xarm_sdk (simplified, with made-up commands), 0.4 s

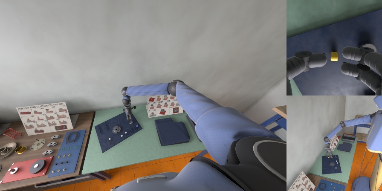R 766 -57 816, -1 -1 -100, -100 7 1, 24, tips 0 -24 158, 15 22 160, -15 23 160. Base. Camera 138 -29 1734, 69 -21 -69, -29 -96 0
arm.set_servo_cartesian([766.3, -56.8, 816.0, 179.7, -0.5, -93.9])
arm.set_gripper_position(135)
arm.move_thumb(0.0, -24.1, 158.4)
arm.move_index(15.2, 22.3, 160.0)
arm.move_middle(-15.2, 22.8, 160.1)
base.move(0.0, 0.0, 0.0)

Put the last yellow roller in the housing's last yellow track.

arm.set_servo_cartesian([765.4, -57.8, 799.7, 179.8, -0.5, -92.5])
arm.set_gripper_position(134)
arm.move_thumb(0.0, -23.9, 158.3)
arm.move_index(15.2, 22.5, 160.1)
arm.move_middle(-15.2, 23.2, 160.4)
